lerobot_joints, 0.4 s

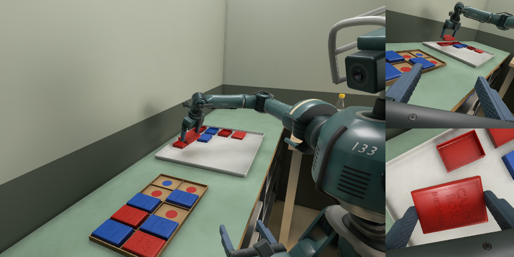R joints 84 92 -81 90 -111 84 48, 385 -647 108, 14 -37 -92, -78 -62 13, 98. L joints 97 54 -127 115 33 41 40, 383 48 142, 0 -100 0, -100 0 0, 80. Torso joints 367. Base. Camera 575 463 549, -17 -93 -34, -98 18 0
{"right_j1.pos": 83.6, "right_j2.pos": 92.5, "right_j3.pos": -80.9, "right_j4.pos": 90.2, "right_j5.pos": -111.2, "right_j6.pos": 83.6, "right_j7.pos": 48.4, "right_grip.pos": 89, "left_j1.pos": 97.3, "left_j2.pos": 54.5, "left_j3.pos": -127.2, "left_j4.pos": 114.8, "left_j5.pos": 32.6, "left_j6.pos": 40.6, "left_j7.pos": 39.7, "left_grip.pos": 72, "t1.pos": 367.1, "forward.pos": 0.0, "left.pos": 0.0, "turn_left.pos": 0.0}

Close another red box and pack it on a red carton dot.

{"right_j1.pos": 83.6, "right_j2.pos": 92.5, "right_j3.pos": -80.9, "right_j4.pos": 90.2, "right_j5.pos": -111.1, "right_j6.pos": 83.6, "right_j7.pos": 48.4, "right_grip.pos": 79, "left_j1.pos": 97.3, "left_j2.pos": 54.5, "left_j3.pos": -127.2, "left_j4.pos": 114.9, "left_j5.pos": 32.7, "left_j6.pos": 40.5, "left_j7.pos": 39.7, "left_grip.pos": 72, "t1.pos": 367.1, "forward.pos": -34.5, "left.pos": -42.9, "turn_left.pos": 3.0}
